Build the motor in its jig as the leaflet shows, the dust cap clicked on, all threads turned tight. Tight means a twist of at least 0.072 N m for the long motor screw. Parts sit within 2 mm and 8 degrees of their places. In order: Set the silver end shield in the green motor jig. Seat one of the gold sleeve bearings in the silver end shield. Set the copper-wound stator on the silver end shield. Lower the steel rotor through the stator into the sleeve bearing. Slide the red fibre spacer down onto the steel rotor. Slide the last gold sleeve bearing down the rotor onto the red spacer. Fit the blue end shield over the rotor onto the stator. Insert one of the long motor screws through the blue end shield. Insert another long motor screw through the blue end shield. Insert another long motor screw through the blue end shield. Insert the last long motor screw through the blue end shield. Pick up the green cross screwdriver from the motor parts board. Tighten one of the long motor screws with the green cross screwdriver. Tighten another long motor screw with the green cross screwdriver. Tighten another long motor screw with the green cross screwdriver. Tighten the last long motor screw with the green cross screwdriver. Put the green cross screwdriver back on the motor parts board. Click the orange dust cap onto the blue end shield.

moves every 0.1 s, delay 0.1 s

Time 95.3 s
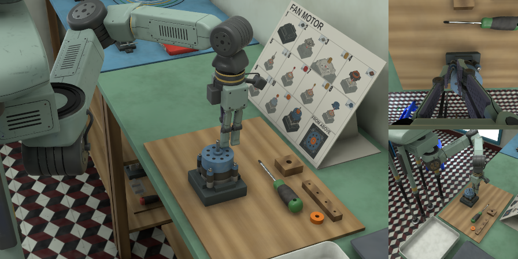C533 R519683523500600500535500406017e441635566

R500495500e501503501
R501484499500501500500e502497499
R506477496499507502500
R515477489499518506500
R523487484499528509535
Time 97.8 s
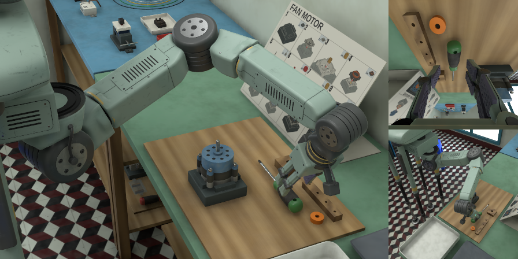C533 R555694495483587547406500466052e502629530

R500518500
R500520500
R500519500
R500515500
R500509499
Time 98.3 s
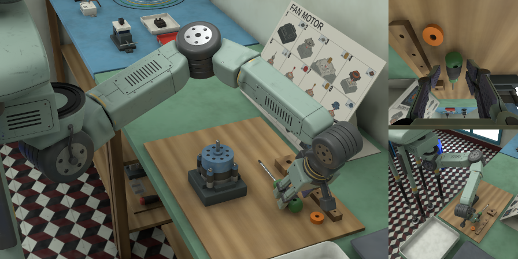C533 R555703496483587547406500466052e503634531

hold
hold
R500500501500500500469
hold
hold
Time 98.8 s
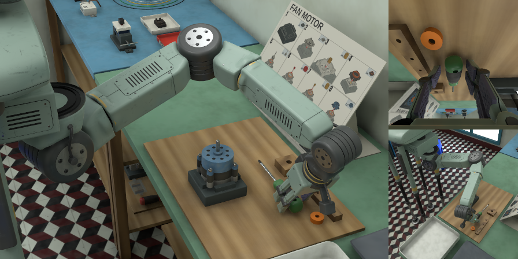C533 R555706496483587547406500466047e504635531

hold
hold
hold
hold
hold
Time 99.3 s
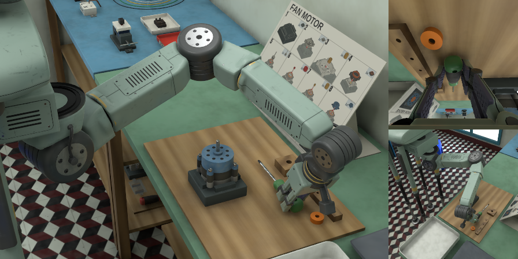C533 R555706496483587547406500466032e504635531

hold
hold
R500488500498500499500
R501474500495500498500
R504460502488500496500
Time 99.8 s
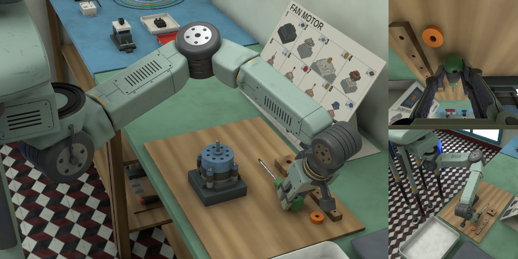C533 R555702496484588545406500466032e503634531

R506452504481500494500
R506449509475500492500
R505450514472500490500
R504452521470500489500
R503454526468500489500
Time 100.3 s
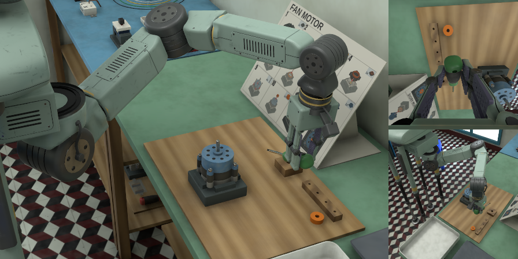C533 R558677500499600505406500467032e487629545

R502460530468500489500
R501465533469500489500
R499471537469500489500
R497477540468500489500
R497487541469500490500
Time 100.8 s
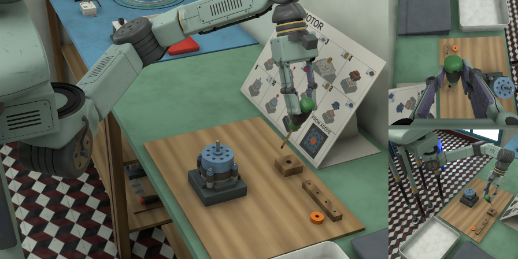C533 R558656518519584449406501466032e468644562

R497496539471500490500
R498508527480500493500
R499516515489500496500
R500513504495500499500
R500505501499500500500
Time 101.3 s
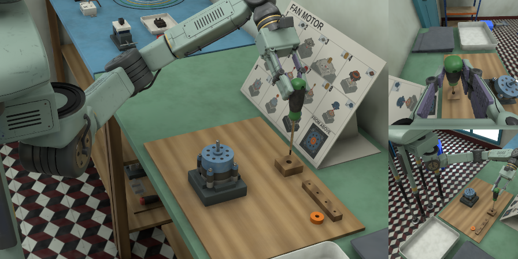C533 R556658533529555421406501466032e461665566

hold
hold
R501507499
R501514499
R501517499
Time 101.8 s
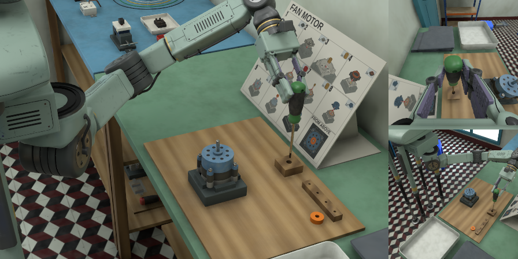C533 R557660533528555422406500466032e460667566

R500516500
R500514500
R500511500500500500507
R500506500
R500501500501500501500
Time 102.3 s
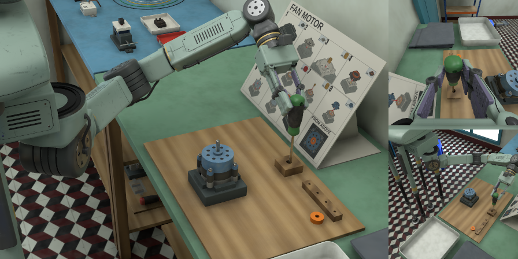C533 R557668533529555421406501466032e459672566

R500500500506500502500
R500500500512500505500
R500499499518500507500
R500499499523500509500
R501499498525500509500
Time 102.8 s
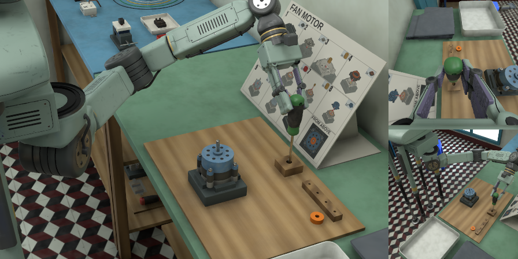C533 R557667533524572434406500466032e460664566

R501498498525500509500
R501498498525500509500
R501498498525500509500
R501499498525500509500
R501499497523500508500
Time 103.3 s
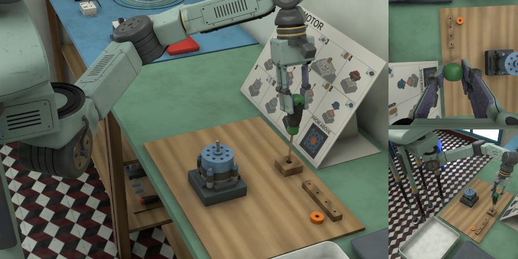C533 R557666532509596475406500466032e468643561

R501499498519500506500
R500499499514500505490
R500499500507500503500
hold
hold
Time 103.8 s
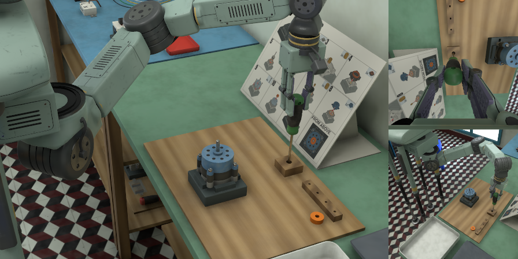C533 R558666531500600500406500466031e475631555

hold
R500500500501500500500
hold
hold
hold
R499488500
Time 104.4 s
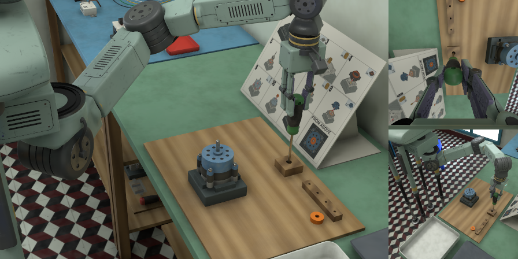C533 R558666531500600500406500466031e475631555

R499475500
R498462499501496500500
R496457498501490500500
R488464494500473500500
R481475491500457500500
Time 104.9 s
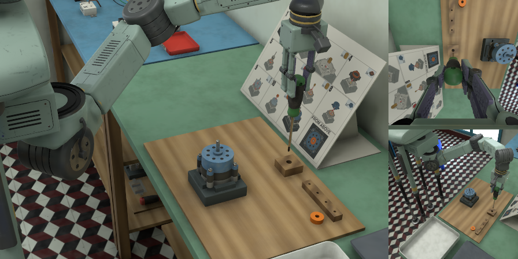C533 R557654531500600501407500462031e475624551

R477485490500448500500
R476492489500446500500
R476496489500446500500e477488503
R477496489500446500500e480492503
R477495489499445500500e483497505
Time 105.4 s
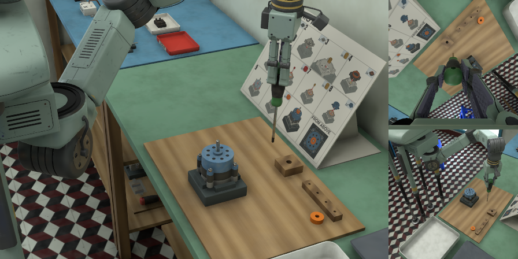C533 R545644525500600501475501403031e464614551

R477495489499447500500e486501506
R477495489500447500500e484497503
R477495489500445501500e485497502
R478495489500446501500e487499503
R478496489500446500500e485498503
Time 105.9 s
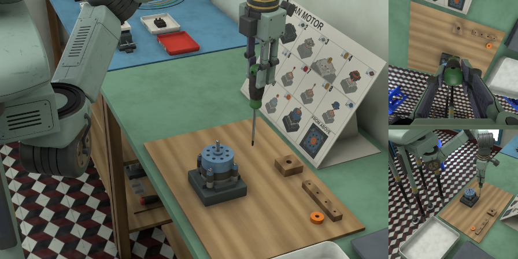C533 R532641519500600501569500428031e455612553

R479495489500447500500e485497502
R480495490499451500500e489501503
R484497492499461501500e489498501
R489498495500472501500e488493497
R495498497500484500500
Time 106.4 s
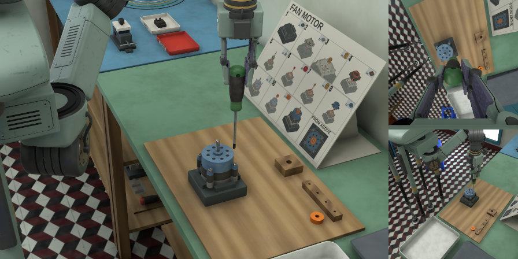C533 R522639513500600500600500510031e448611554

R499499499500495500500
hold
R500500500
R500500499500499500500
R502500497499490500500e505505503
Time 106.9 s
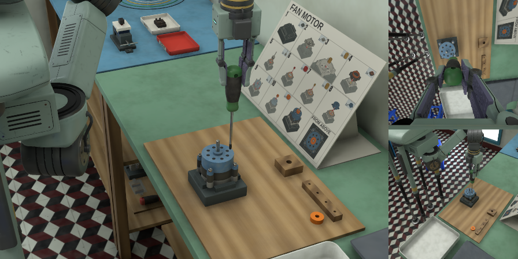C533 R520639513500600501597500524031e446609553

R503501494499480500500e506503501
R504502493500474500500e501493495
R504502492500474500500e499489493
R503506494500480500500e499494496
R502511497500489500500
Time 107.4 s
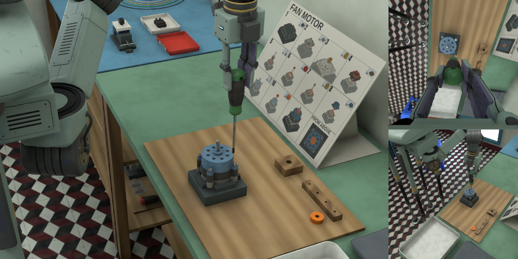C533 R522639509500600500583500556031e447607551

R501512499500495500500
R500510499
R500509500
R500507500500504500500
R501504500500525499500
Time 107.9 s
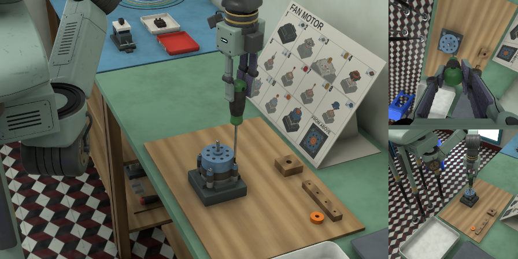C533 R522645509500600500577500564031e447608552

R501503500500547500500
R502503501499557500500
R501502501499557500500
R501502500499559500500e519526509
R501502499500559500500e510513504
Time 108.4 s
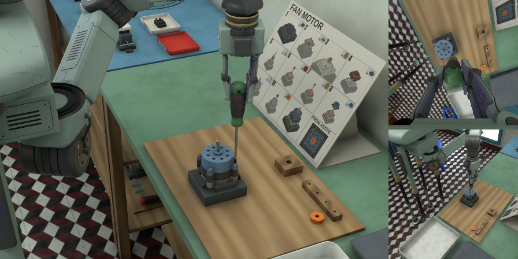C533 R523646509500600500600500492031e454619557

R501502499500559500500e502502500
R501502499500560500500e502502500
R501502499500559501500e503502500
R501502499500560501500e501499499
R500502499500559500500e500500500
